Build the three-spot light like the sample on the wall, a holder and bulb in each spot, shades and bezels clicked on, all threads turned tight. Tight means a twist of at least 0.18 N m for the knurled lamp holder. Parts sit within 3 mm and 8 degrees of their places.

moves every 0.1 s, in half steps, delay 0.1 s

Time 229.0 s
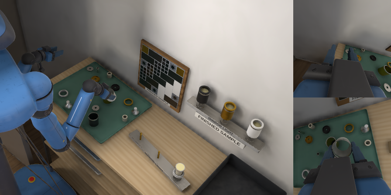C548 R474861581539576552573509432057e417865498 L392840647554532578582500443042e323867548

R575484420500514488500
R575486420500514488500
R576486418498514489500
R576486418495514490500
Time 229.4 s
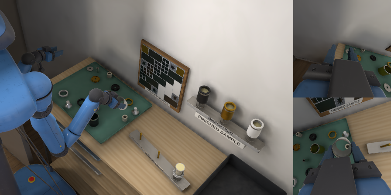C548 R490858563551572548566503425057e416866491 L392840647554532578582500443042e323867548

R575486420494514491500
R575486420493514493500
R573486419492514495500
R573486419492512495500
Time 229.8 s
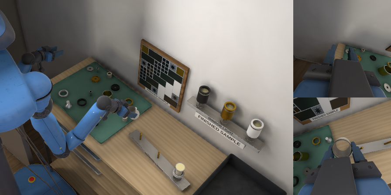C548 R507855545559570539558496419057e420866490 L392840647554532578582500443042e323867548

R575486417493512496500
R575488417492514497500
R573486419492514497500
R572486418492514497500
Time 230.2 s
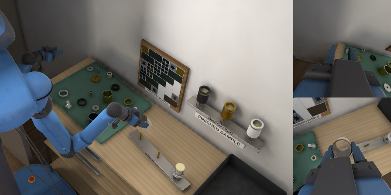C548 R523852526564571529550490414057e428865490 L392840647554532578582500443042e323867548

R572486418493514500500
R572488418493512503500
R572488418495512504500
R569488418494512506500
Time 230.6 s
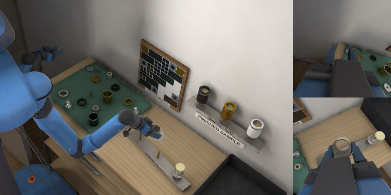C548 R539850508566573520543486411057e440861488 L392840647554532578582500443042e323867548

R567488422494512510500
R562488426496512514500
R552492434497510524500
R545494441498508532500
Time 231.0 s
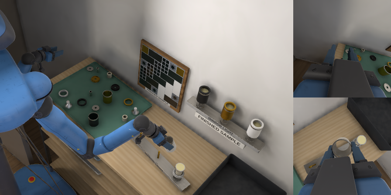C548 R553848491560579512536487408057e455854483 L392840647554532578582500443042e323867548

R544494443499508535500
R545494441500508533500
R541496443500508529500
R535502453500506522500
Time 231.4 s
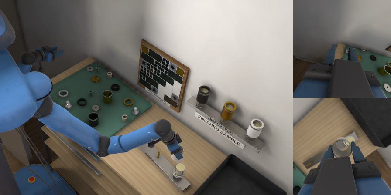C548 R563847478538592509533496406057e473839478 L392840647554532578582500443042e323867548

R522508469500506514500
R511512483502504508500
R504510493
R500502500500500500500
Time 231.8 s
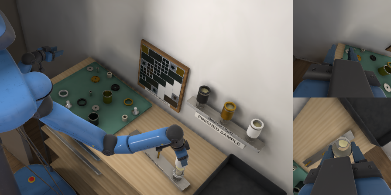C548 R567849472528596509530500405057e480830474 L392840647554532578582500443042e323867548

hold
hold
R500510500
R500520500
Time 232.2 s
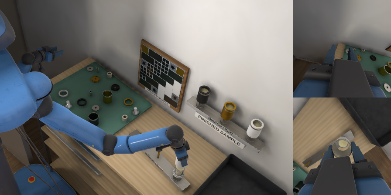C548 R567849472528595509530500405057e480830474 L392840647554532578582500443042e323867548

R500524500
R500522500
R499518502
R497516501
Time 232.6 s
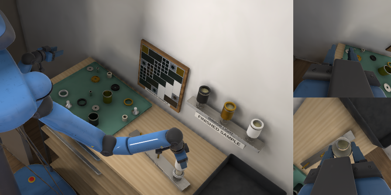C548 R567855472528595509530500405057e479832474 L392840647554532578582500443042e323867548

R498514499
R500512500
R500506500
hold
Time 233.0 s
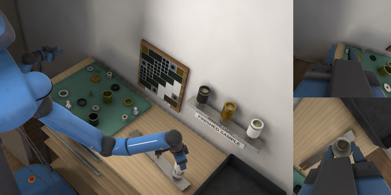C548 R567858472528595509530500405057e478833474 L392840647554532578582500443042e323867548

hold
R500508500
R500518500
R498530499
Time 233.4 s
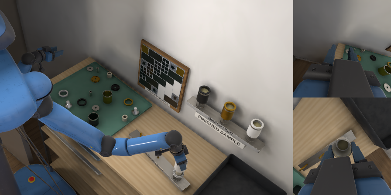C548 R567859472528595509530500405057e477834474 L392840647554532578582500443042e323867548

R499536497
R499532497
R500522500
R499516502
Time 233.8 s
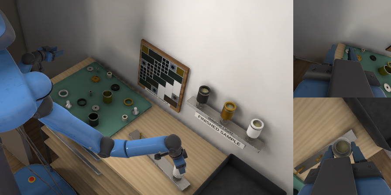C548 R567866471528595509530500405057e476836474 L392840647554532578582500443042e323867548

R499512502
R500512500
R500512500
hold
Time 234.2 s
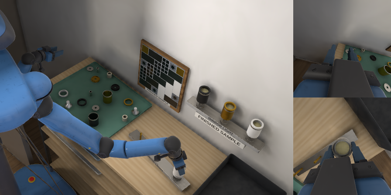C548 R567869472528595509530500405057e475837475 L392840647554532578582500443042e323867548

hold
hold
R500506500
R498512499
R498520499
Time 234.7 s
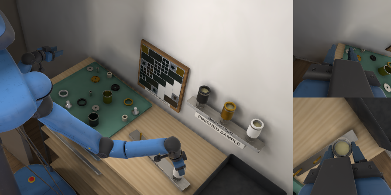C548 R567870472529595509530500405057e475837475 L392840647554532578582500443042e323867548

R498530499
R500536500
R500542500 L506500499
hold
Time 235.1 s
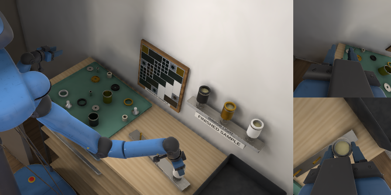C548 R567870472531595509530499405057e474837475 L391840648554532578582499443042e322867547

hold
hold
R498530499
R498518499
R498508499
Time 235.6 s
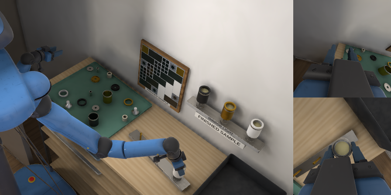C548 R567870472531595509530500405057e474838475 L391840648554532578582499443042e322867547

R498498499
R498496499
hold
hold
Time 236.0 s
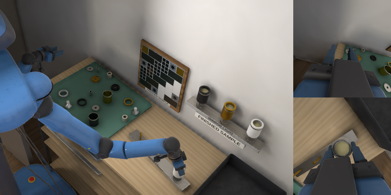C548 R567870472529595509530500405057e474838475 L392840647554532578582500443042e323867548

R498498499499500502515
hold
hold
hold
hold
